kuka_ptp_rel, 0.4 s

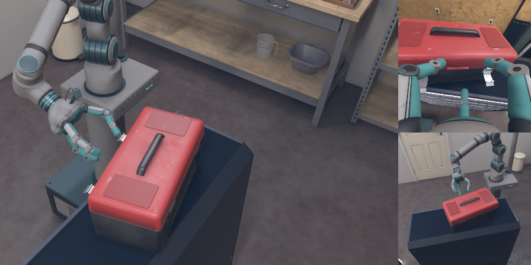R joints 70 1 15 94 68 66 11, 408 -449 167, 89 3 -46, -14 -94 -32, 99, tips 0 -59 179, 52 30 179, -52 30 178. Camera 1080 -1106 1113, -34 64 -69, 85 52 5

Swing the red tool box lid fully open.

PTP_REL {A1 -3.18, A2 -1.69, A3 -0.11, A4 2.27, A5 2.15, A6 -3.23, A7 7.66}
GRIP(99.9)
